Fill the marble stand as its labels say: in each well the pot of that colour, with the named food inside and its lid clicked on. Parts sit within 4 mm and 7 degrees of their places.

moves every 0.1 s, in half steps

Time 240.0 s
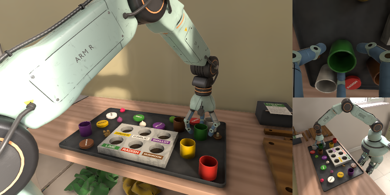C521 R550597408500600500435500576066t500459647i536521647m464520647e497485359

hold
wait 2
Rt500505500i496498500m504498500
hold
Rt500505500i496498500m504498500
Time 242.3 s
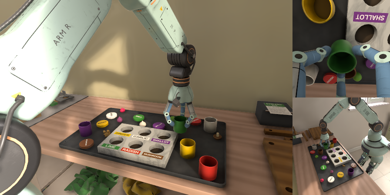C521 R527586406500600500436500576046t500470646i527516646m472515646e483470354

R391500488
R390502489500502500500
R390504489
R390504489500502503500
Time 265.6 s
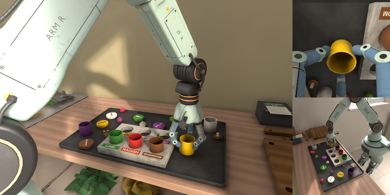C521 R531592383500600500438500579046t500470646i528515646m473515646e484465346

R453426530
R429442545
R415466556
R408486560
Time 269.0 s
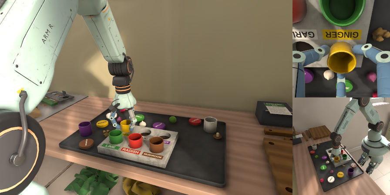C521 R475595420500600500438500579052t500466647i530517646m470517647e460468363

Ri506504500
Rm496503500
hold
R500490500
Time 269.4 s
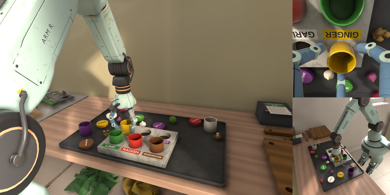C521 R475595420500600500438500579066t500459647i535521647m465520647e460468363

R500470500
R508448499
R524428500
R550434501
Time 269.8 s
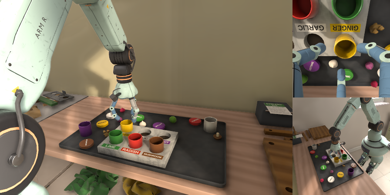C521 R479582420500600500438500579066t500459647i535521646m465521647e460463358

R581460501
R600486504
R608502504
R608510504
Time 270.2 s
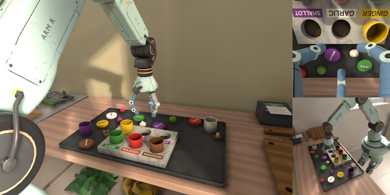C521 R501580421499600500438500579066t500459647i535521646m465521647e468465357

R607514502
R605514501
R608514504
R608514504
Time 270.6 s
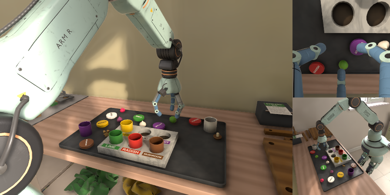C521 R524583421499600500438500579066t500459647i535521646m465521647e479473360

R607514502
R607514502
R605514504
R605514504
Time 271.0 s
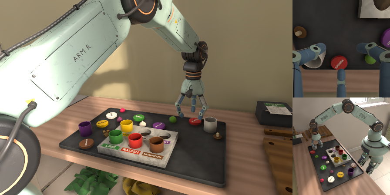C521 R547586422499600500438500579066t500459647i535521646m465521647e492485363

R604514502
R587512501
R564510502
R536504502
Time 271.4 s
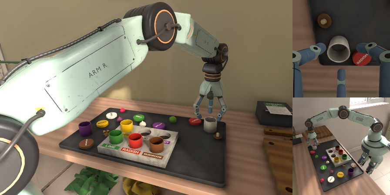C521 R563588422499600500438500579066t500459647i535521646m465521647e503500364

R513500500
hold
R499500502
hold
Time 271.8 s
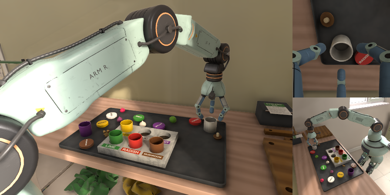C521 R564588422500600500438500579066t500459647i535521646m465521647e503502364

R500510500
R500526500500502500500
R500536500
R502534501
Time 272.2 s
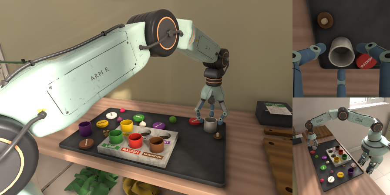C521 R564594422500600500439500579066t500459647i535521646m465521647e504504365

R500528500
R500518500
R500510500
hold
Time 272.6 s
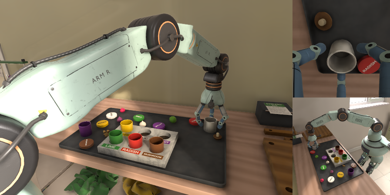C521 R564597422500600500439500579066t500459647i535521646m465521647e504506365

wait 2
Rt500505500i496497500m504497500
hold
Rt500505500i496497500m504497500
Rt500505500i496498500m504498500
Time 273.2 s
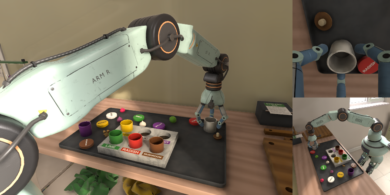C521 R564597422500600500439500579057t500464647i532518647m468518647e504506365

Rt500505500i496498500m504498500
Rt500505500i496498500m504498500
Rt500505500i496498500m504498500
Rt500501500i499500500m501499500
Rt500503499i496497499m504497499
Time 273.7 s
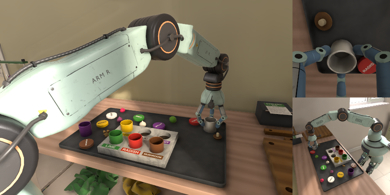C521 R564597422500600500439500579048t500469647i529517647m472516647e504506365

Rt500506498i491495497m509495497
Rt500509497i488493496m512493496
hold
R497494500
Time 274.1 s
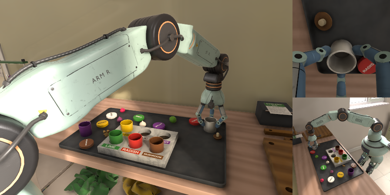C521 R564597422500600500439500579046t500470646i527516646m473516647e504506365

R494482500
R476472497
R446468493
R418472487
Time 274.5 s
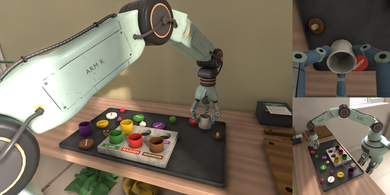C521 R556591421500600500439500579046t500470646i527516646m473516647e500497364

R402478484
R397484485
R396490486
R394492485
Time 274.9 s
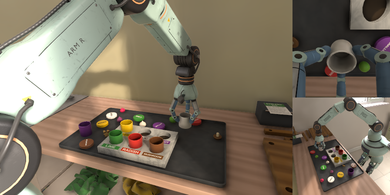C521 R534588418500600500439500579046t500470646i527516646m473516647e488480361

R394492485
R397492485
R397492485
R398494486
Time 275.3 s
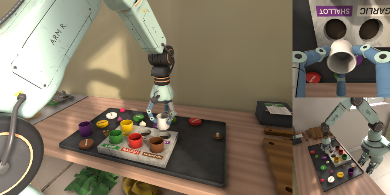C521 R511587415501600500439500579046t500470646i527516646m473516647e476469358

R401496486
R415502488
R441508491
R469508497
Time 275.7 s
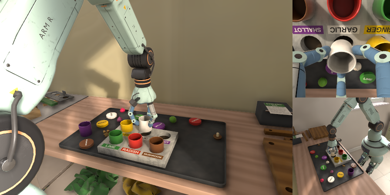C521 R495587412501600500439500579046t500470646i527516646m473516647e468464356

R490504499
hold
hold
R500508500
R500516500
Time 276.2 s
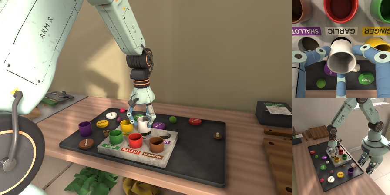C521 R494588412500600500439500579046t500470646i527516646m473516647e467464356

R500520500
R500518500
R500516500
R501516498
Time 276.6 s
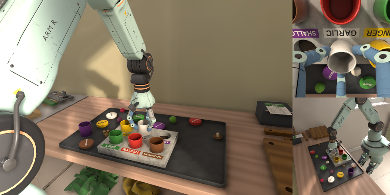C521 R494592412500600500439500579046t500470646i527516646m473516647e468466358

R500516500
R500512500
R500506500
hold
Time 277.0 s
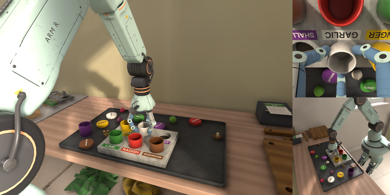C521 R494595412500600500439500579046t500470646i527516646m473516647e469467359

hold
Rt500506498i492496497m508495497
Rt500502499i497498499m503498499
Rt500499500i501501500m499501500
Rt500497500i503502500m497502500
Rt500495500i504503500m496503500
Rt500491500i508504500m492504500
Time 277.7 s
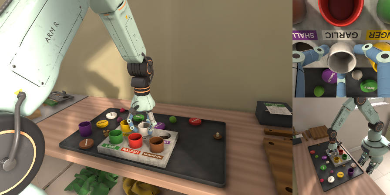C521 R494595412500600500439500579055t500465646i531518647m469518647e469467359

Ri505503500m494503500
hold
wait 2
R500498500
R500482500
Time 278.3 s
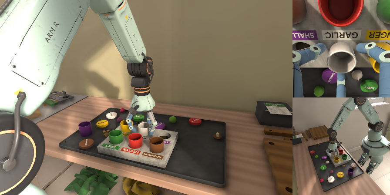C521 R494595412500600500439500579065t500459646i535520647m465520647e469467359

R496462502
R475446505
R448442508
R422458514
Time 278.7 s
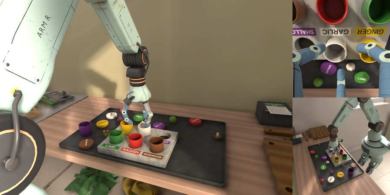C521 R489584413500600500439500579066t500459646i535520647m464520647e464462354

R405480518
R398496520
R394504519
R398508517
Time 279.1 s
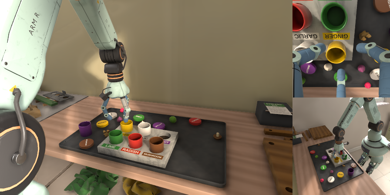C521 R467582417501600500439501579066t500459646i535520647m464520647e455460355

R398508517
R396510519
R401510520
R401512520
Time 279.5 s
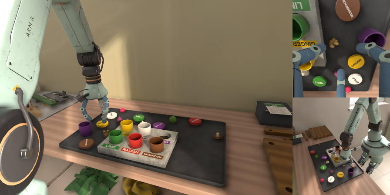C521 R445584421501600500439501579066t500459646i535520647m464520647e447461358

R406514517
R431516512
R457516507
R482510506
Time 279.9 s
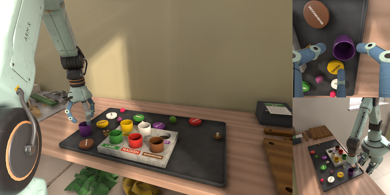C521 R430587424501600500439501579066t500459646i535520647m464520647e440464362

hold
R501500498
hold
R500502500
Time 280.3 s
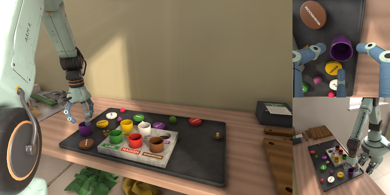C521 R429588424500600500439500579066t500459646i535520647m464520647e440465362

R500518500
R500534500
R503538500
R502532501
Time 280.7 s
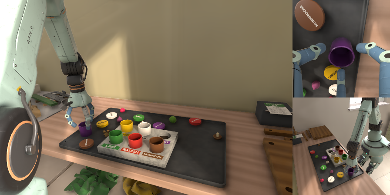C521 R429594424500600500439500579066t500459646i535520647m464520647e440467365

R500520500
R500512500
R500506500
hold
